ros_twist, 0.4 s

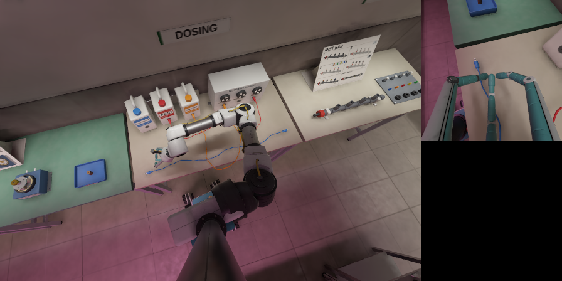R 391 160 90, 23 51 -83, 63 -73 -28, 19, tips 0 -16 200, 15 9 199, 12 -7 186. Base. Camera 34 -28 1079, 33 -14 -93, -39 -92 0

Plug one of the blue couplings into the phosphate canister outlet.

twist: {linear: {x: -0.042, y: 0.069, z: -0.086}, angular: {x: 0.00, y: 0.00, z: 0.56}}
gripper: {position: 0.019}
thumb: {thumb_x: 0.000, thumb_y: 0.000, thumb_z: 0.000}
index: {index_x: 0.000, index_y: 0.000, index_z: 0.000}
middle: {middle_x: 0.000, middle_y: 0.000, middle_z: 0.000}
cmd_vel: {linear: {x: 0.000, y: 0.000}, angular: {z: 0.000}}
